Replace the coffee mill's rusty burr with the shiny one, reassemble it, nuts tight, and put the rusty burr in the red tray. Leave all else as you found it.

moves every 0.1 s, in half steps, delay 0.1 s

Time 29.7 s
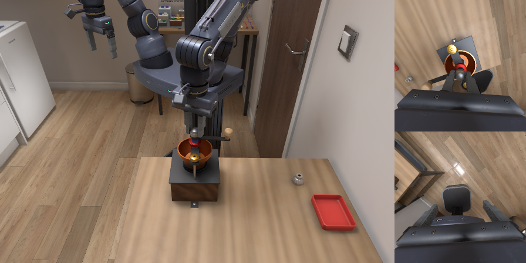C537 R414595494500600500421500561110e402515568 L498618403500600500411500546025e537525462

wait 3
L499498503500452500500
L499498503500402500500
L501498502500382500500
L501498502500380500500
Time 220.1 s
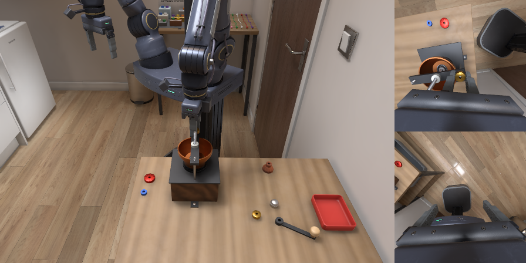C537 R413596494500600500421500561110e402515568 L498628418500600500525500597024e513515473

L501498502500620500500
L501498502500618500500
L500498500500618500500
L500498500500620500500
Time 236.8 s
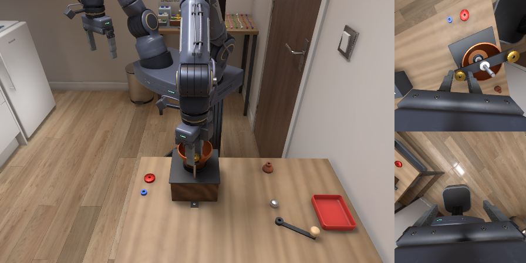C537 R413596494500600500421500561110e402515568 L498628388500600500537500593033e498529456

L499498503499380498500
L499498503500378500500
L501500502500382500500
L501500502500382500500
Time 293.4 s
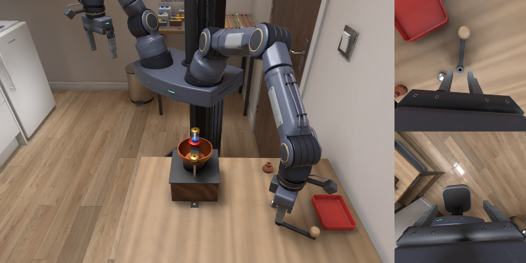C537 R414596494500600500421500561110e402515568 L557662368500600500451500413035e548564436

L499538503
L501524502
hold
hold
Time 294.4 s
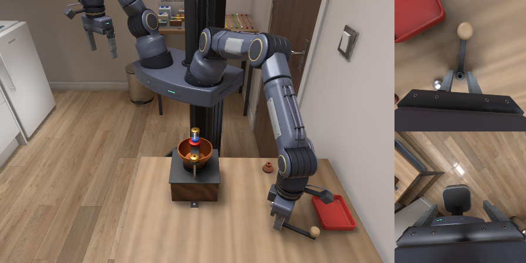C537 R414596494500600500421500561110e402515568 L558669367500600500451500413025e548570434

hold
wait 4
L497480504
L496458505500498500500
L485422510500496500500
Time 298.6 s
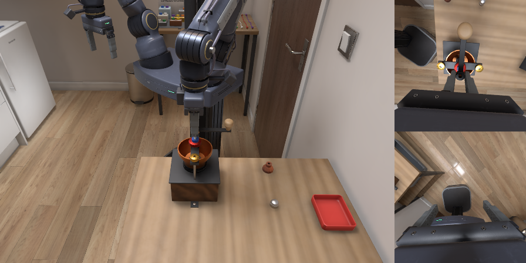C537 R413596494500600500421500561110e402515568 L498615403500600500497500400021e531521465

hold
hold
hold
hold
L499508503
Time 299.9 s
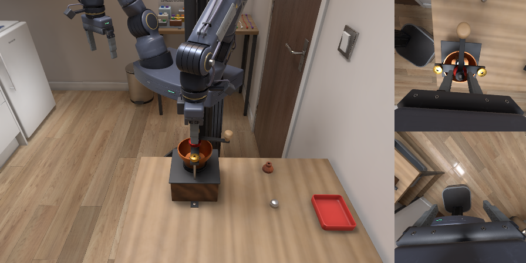C537 R413596494500600500421500561110e402515568 L498621403500600500497500400034e530523462

L499480503
L502462503500498500500
L515442498500494500500
L534434491500488500504
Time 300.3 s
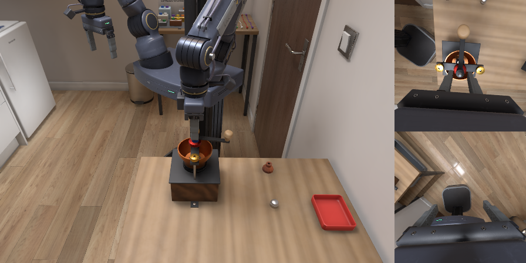C537 R413596494500600500421500561110e402515568 L498618403500600500497500400034e531522464

L570440477500476500500
L602462466500460500500
L620492461500442500500
L626514460500426500500
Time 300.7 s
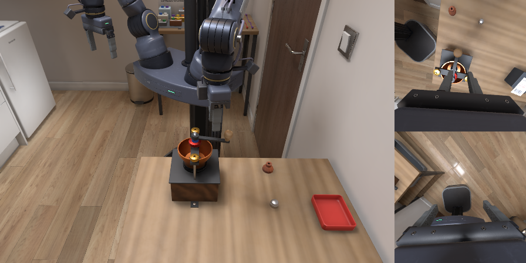C537 R413596494500600500421500561110e402515568 L514606397500600500519500402038e534520468

L623538462500410500500
L612554463500400500500
L602574466499392498500
L594588471499388498500
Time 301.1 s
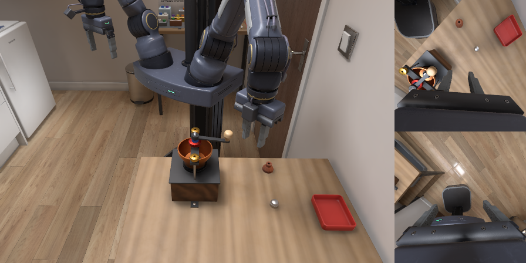C537 R414596494500600500421500561110e402515568 L536613390499600501569501427038e537524462

L577602478499390498500
L563614481499390498500
L547622485497398499500
L532620491497412499500
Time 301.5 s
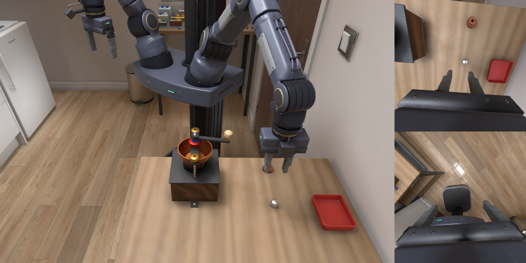C537 R414596494500600500421500561110e402515568 L553635384500600501600500499038e538536450

L520604498500426500500
L509580500500442500500
L503550501497462499500
L499532503497476499500
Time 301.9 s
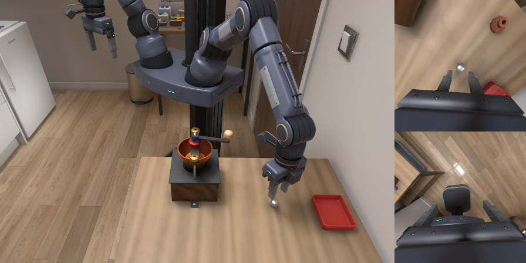C537 R414596493500600500421500561110e402515568 L558658383500600501584500554038e537548440

L499514503
L499502503500496500500
hold
L498496501
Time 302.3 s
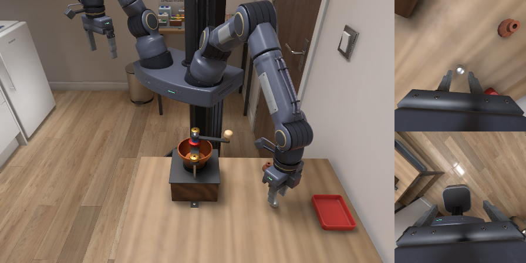C537 R414596494500600500421500561110e402515568 L558661383500600500579500561038e537551438

hold
L499502503
L499518503
L499534503
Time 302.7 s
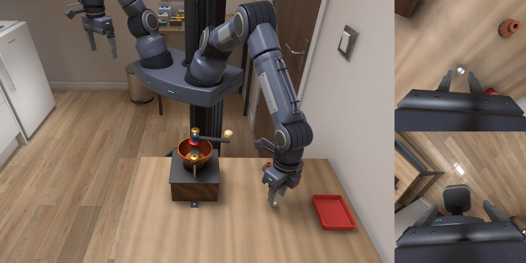C537 R414596494500600500421500561110e402515568 L558661382500600500580500561038e537551438

L499538503
L499530503
L499516503
hold
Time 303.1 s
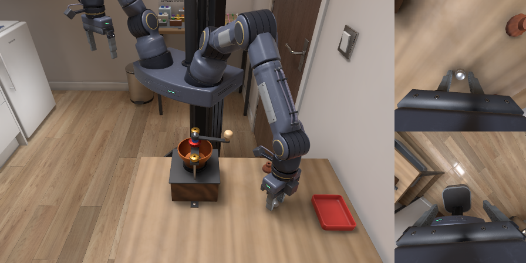C537 R414596493500600500421500561110e402515568 L558669383500600500580500561038e537556436

hold
L499496503500502500478
hold
hold
hold
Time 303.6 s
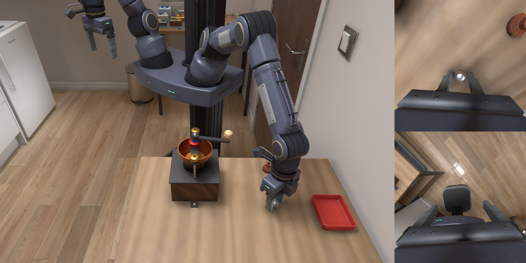C537 R414596494500600500421500561110e402515568 L557669383500600500580500560038e537556436

hold
hold
hold
hold
L499478503500496500500
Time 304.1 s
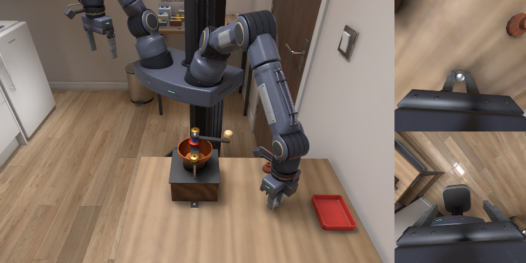C537 R414596494500600500421500561110e402515568 L557669383500600500580500560025e537556436

L499452503500492500500
L495410503498480501500
L488380507500466500500
L476360511500446500500
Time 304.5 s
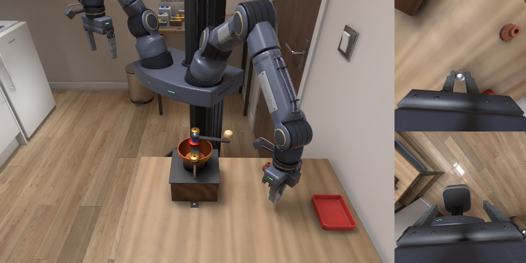C537 R414596493500600500421500561110e402515568 L557657383500600500574500568025e536550439

L465360515500430500500
L449364519500412500500
L436368524502398499500
L420382528502388499500
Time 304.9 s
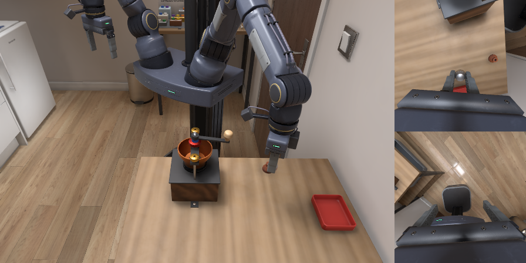C537 R414596494500600500421500561110e402515568 L548629386500600499528501596025e528533449

L411398533500388500500
L395414538500386500500
L388430541501388502500
L376448544501394502500
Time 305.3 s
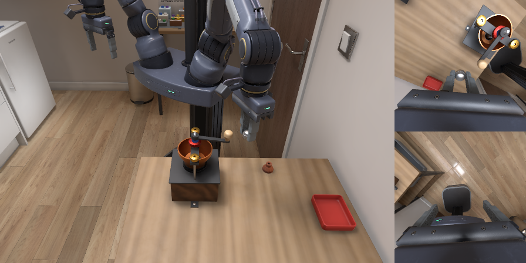C537 R414596494500600500421500561110e402515568 L529609392500600500450500587025e519521463

L370466547500404500500
L380490544500420500500
L401508536500436500500
L436520524500454500500e453502510
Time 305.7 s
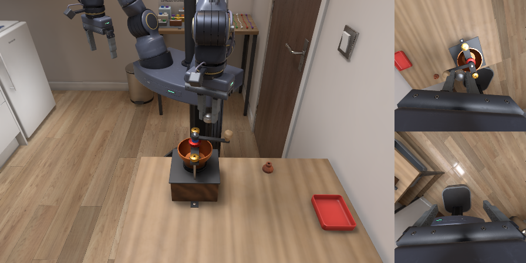C537 R413596494500600500421500561110e402515568 L504604401500600500409500541025e509516473

L467520514500470500500e458506503
L490514506500486500500
hold
hold
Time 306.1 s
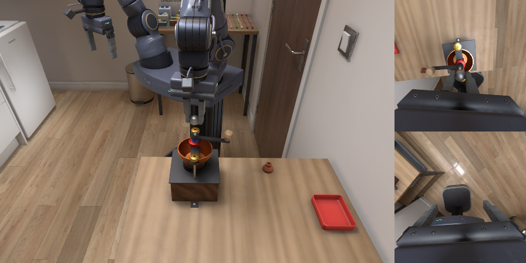C537 R413596494500600500421500561110e402515568 L497607403501600500403501523025e502516475

hold
L501510502e485506494
L501524502501498502500e470510491
L501538502e461516487
L501540502500500500500e463518486
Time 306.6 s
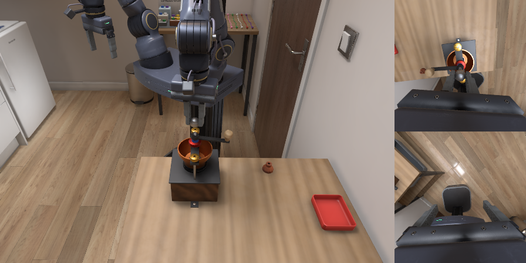C537 R413596494500600500421500561110e402515568 L498609403500600500403500523025e499517474

L501534502e475514489
L502522503e489508492
L501510502498500501500e495504496
hold
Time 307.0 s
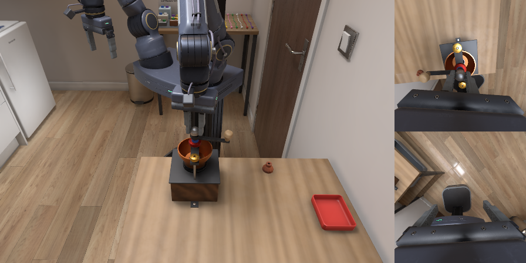C537 R413596494500600500421500561110e402515568 L498617403500600500403500522025e494520471

hold
hold
L501500502500548500500
L501500502500596500500
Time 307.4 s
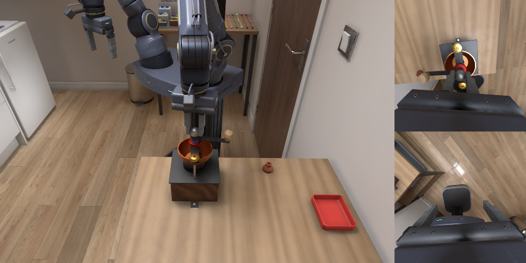C537 R413596494500600500421500561110e402515568 L498617403500600500403500522025e493520471

L501500502500620500500
L501500502500618500500
L501500502500618500500
L501500502500618500500
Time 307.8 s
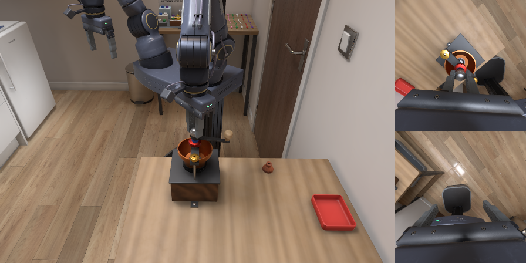C537 R413596494500600500421500561110e402515568 L498617403500600500444500583025e502518470

L501500502500622500500
L501500502500618500500
L501500502500622500500
L501500502501618502500
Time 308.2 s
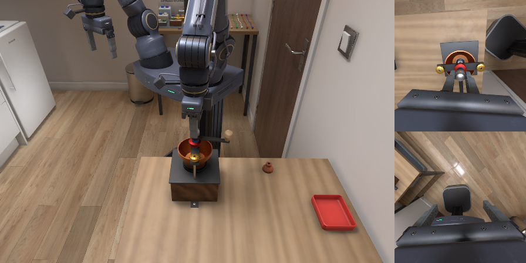C537 R413596494500600500421500561110e402515568 L498617403500600500526500597025e509518469

L501500502500618500500
L501500502500618500500
L501500502500622500500
L501500502500620500500
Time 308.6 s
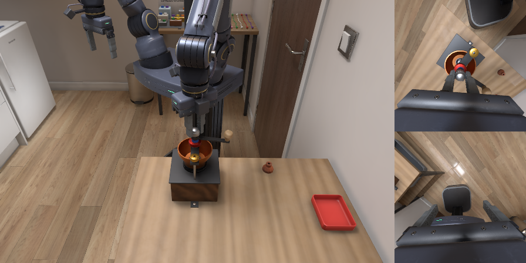C537 R413596494500600500421500561110e402515568 L498617403500600500590500544025e516518468

L501500502500620500500
L501500502500620500500
L501500502500620500500
L501500502500620500500
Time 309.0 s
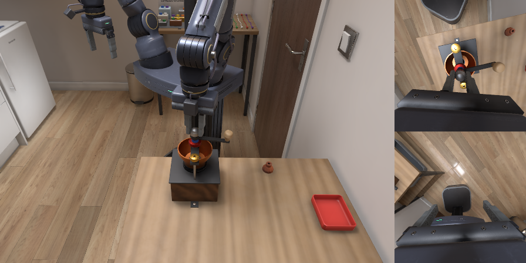C537 R413596494500600500421500561110e402515568 L498617403500600500596500471025e520519467

L501500502500620500500
L501500502500618500500
L500500500500620500500
L500500500500620500500
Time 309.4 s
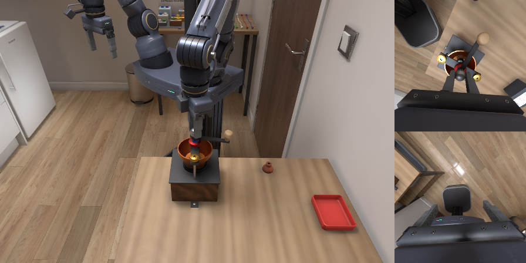C537 R413596494500600500421500561110e402515568 L498617403500600500531500405025e524519466

L500500500500620500500
L501500502500622500500
L501500502500618500500
L501500502500618500500
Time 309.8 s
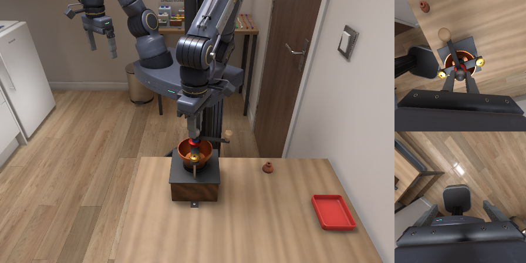C537 R413596494500600500421500561110e402515568 L498617403500600500448500415025e528521465

L501500502500620500500
L501500502500622500500
L501500502500618500500
L501500502500612500511
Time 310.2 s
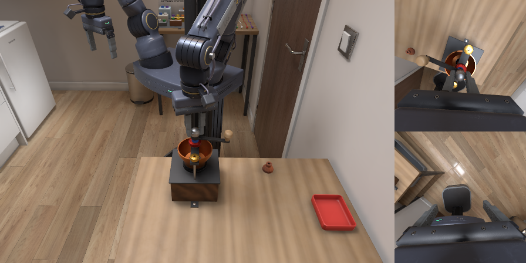C537 R413596494500600500421500561110e402515568 L498617403500600500402500483025e531522464

L501500502500572500500
hold
hold
L499498503500492500500
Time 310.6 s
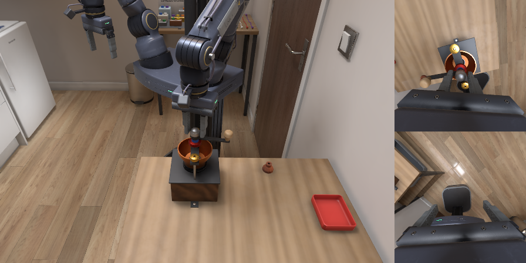C537 R413596494500600500421500561110e402515568 L498618403500600500407500536036e533523463

L499498503500452500500
L499498503500408500500
L499498503500384500500
L501498502498376501500
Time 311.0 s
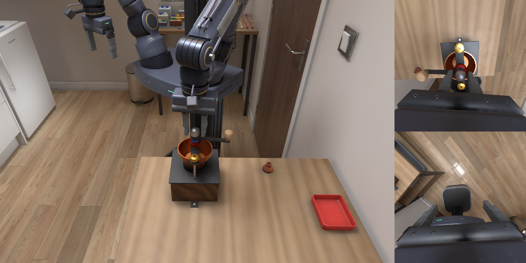C537 R413596494500600500421500561110e402515568 L498618403500600500400500504036e532522463

L501498502498376501500
L499498503500376500500
L499498503502380499500
L499498503500376500500
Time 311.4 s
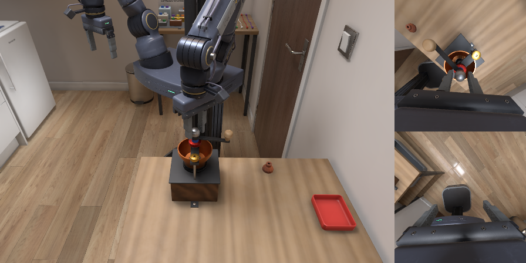C537 R413596494500600500421500561110e402515568 L498618403500600500432500426036e529521464

L501498502500378500500
L502498503500376500500
L501498502500380500500
L499498503500378500500
